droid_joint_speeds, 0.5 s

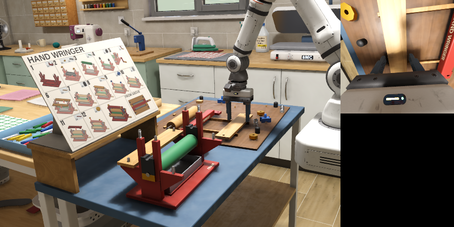R joints 6 28 129 0 24 -101, 461 -41 44, 0 0 -100, 100 9 0, 65. Torso joints 544. Base. Camera -148 1259 528, 56 -77 -30, -82 -57 -6

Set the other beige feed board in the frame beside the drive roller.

[0.00, 0.05, 0.00, 0.00, -0.04, -0.01, 0.41, 0.000, 0.000, 0.000, 0.000]
